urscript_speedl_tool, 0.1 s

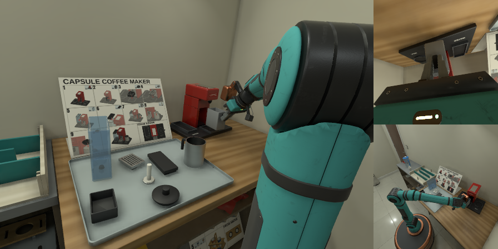R 207 266 865, -35 77 53, -83 0 -56, 11. Camera 1250, 3 34 94, 100 -9 0

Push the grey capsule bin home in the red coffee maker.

speedl(in_tool([-0.048, -0.034, 0.088, -0.15, -0.02, -0.17]), a=5)
rq_move(255)
